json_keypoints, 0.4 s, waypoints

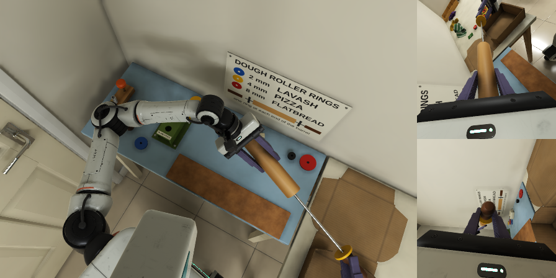R 423 -332 204, 72 69 13, -2 20 -98, 33. L 496 9 267, 16 -72 -68, -84 26 -47, 47. Base. Camera 189 -10 1130, 28 22 -94, 62 -78 0
{"right": {"points": [337.1, -413.9, 188.5, 423.8, -336.9, 229.4, 422.7, -326.3, 177.7]}, "left": {"points": [476.9, 95.5, 348.1, 467.7, 18.1, 250.9, 524.0, 0.5, 282.6]}, "base": [0.0, 0.0, 0.000]}

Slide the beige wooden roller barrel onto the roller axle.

{"right": {"points": [356.5, -367.7, 196.4, 434.9, -280.6, 224.0, 434.6, -276.4, 204.5]}, "left": {"points": [487.5, 37.1, 336.9, 476.4, -41.6, 242.6, 523.2, -59.6, 269.2]}}
